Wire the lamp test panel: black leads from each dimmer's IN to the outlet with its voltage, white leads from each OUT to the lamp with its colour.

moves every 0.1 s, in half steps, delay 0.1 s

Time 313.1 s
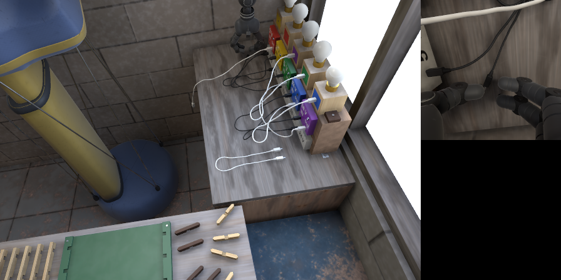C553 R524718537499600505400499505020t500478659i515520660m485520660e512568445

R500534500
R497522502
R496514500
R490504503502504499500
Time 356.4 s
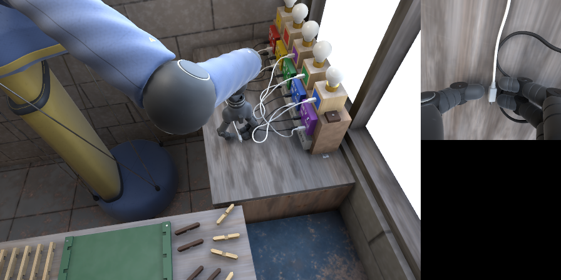C553 R506724416501600494597500526020t500478658i515521660m485521660e479581333

R468500497500516500500
R470500496500516500500
R473498497500514500500
R478498499500510500500
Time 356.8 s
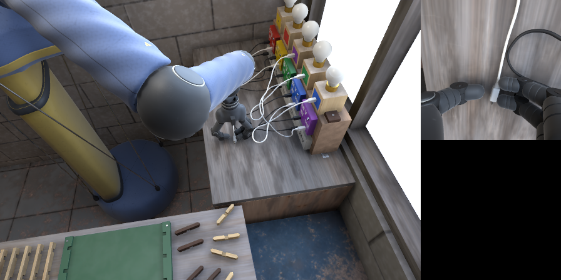C553 R500725416501600494599500515020t500478658i515521660m485521660e477582331

R488502500500506500500
R497506502
R502506503
R502504503
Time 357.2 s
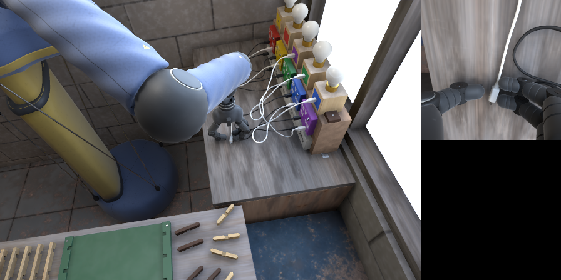C553 R498726416500600494600500510020t500478658i515521660m485521660e477583331

hold
hold
R501498502500508500500t500504500i500497501m500496500
R503498501500518500500t500505500i500496501m500495500
